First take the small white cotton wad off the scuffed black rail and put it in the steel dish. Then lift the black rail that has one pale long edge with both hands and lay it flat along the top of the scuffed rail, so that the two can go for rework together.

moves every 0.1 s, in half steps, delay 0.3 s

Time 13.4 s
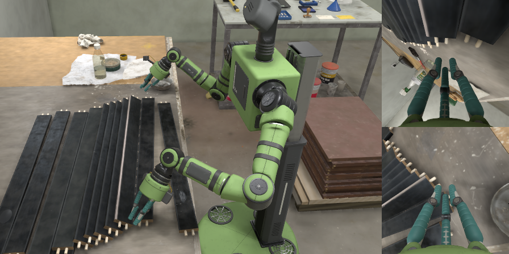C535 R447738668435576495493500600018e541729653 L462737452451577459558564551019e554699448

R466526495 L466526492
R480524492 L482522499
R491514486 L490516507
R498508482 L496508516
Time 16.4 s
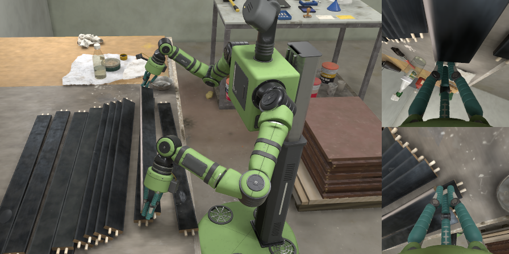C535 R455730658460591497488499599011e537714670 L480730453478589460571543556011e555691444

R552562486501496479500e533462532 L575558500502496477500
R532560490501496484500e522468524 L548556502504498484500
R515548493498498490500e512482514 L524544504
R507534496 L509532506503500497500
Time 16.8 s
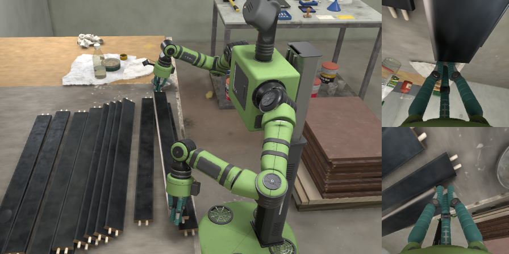C535 R468738656477597498485499599011e544707678 L500737451496592461576528558011e565689441

R503520497 L503520506
R503510497 L499510504
hold
hold
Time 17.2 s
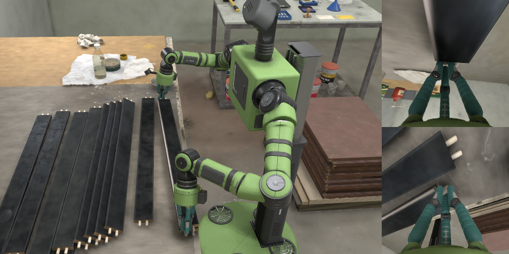C535 R471746656483599498484499599011e545705679 L505745451501592462577524559011e566691441

hold
R499502499499500499510 L497502500501500499510
R496502501499500499507 L497502497501500499506
L497502494
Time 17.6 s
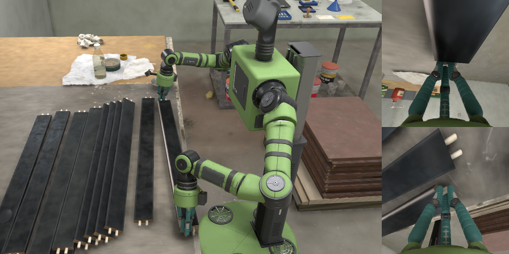C535 R471747656483598498484499599011e546705679 L505746451501592462577524559011e566691441

R499500504
R499496507 L500500494501500501500
R499494513501500501500 L501496490500500503500
R500488520503500506500 L504488484500502506500
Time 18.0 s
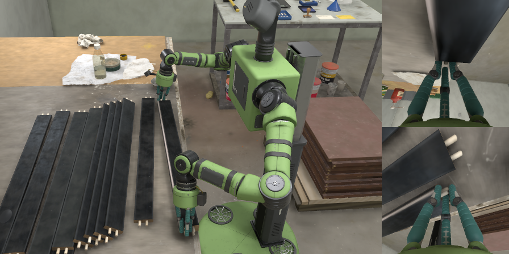C535 R471747656483599497484500599018e545705679 L504746451502593462577523559018e566691441

R502480524504500507500 L505480483499504507500
R507464518510502513500 L511466488500506514500
R514452511513502518500 L517452497499508521500
R521440501517504522500 L521440504499510527500
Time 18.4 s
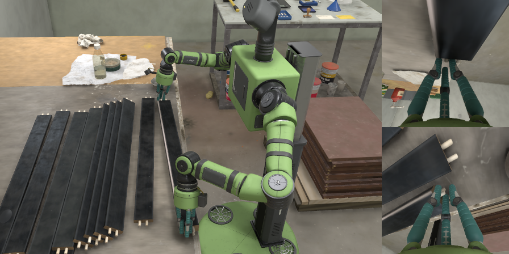C535 R470745659481598499484498599018e547704680 L505744449499593462577525559018e569688440

R525436500517504525540 L524434509498512528540
R523442497517504522540 L520442511499510524540
R517456497513504518540 L516456510500508520540
R507474498507502510540 L507474507500506511540
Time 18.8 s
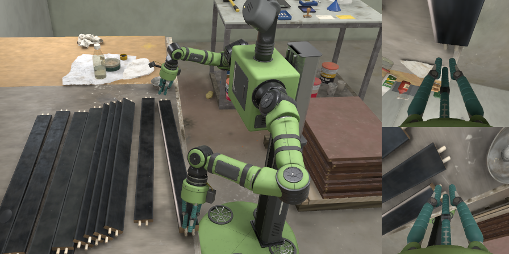C535 R474735660469595508487487598018e553704680 L508735449483591462576537554019e579677437

R503488500503500503540 L503488503500502506540
R500498500501500501532 L500498500501500501529
R500500500 L500500500500500500500
R500500500500500500500
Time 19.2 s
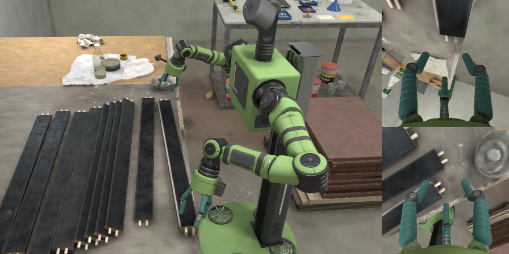C535 R476729660461591514490481598081e556705680 L510728450473589462574544551092e585668436

R500500500 L500500500
hold
hold
hold
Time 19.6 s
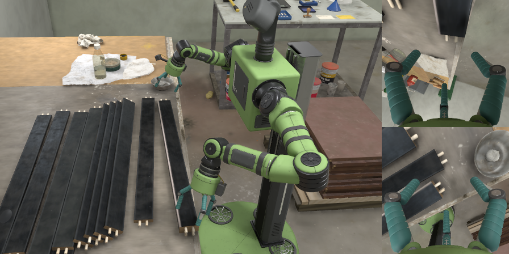C535 R476729660461591514490480598102e556705680 L510728450473589462574544551102e585668436

hold
hold
hold
hold
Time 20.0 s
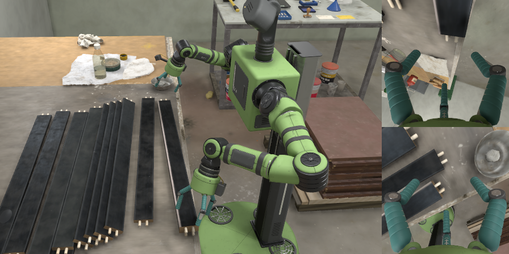C535 R476729660461591514490481598102e556705680 L510729450473589462574544551102e585668436

hold
hold
hold
hold
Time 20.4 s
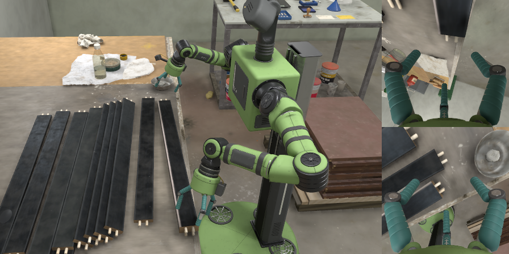C535 R476729660461591514490481598102e556705680 L510729450473589462574544551102e585668436

done
